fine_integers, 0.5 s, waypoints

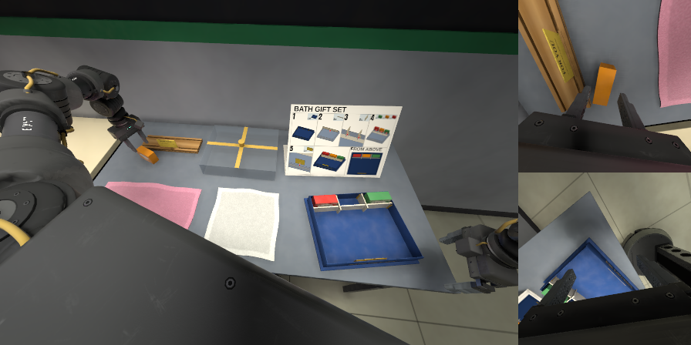R 401 -375 165, 0 0 -100, -100 0 0, 110. L 411 748 99, 1 0 -100, -100 10 -1, 50. Base. Head 25 54. Camera 117 31 680, 53 25 -81, 42 -91 0
40081,-37465,16528,-22209,22182,35,11000,41133,74777,9854,-21070,23271,-104,4984,0,0,0,4355,9461

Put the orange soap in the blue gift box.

40032,-37451,16552,-22208,22181,34,11000,41114,75321,9868,-21246,23126,-70,4984,0,0,4,4352,9461
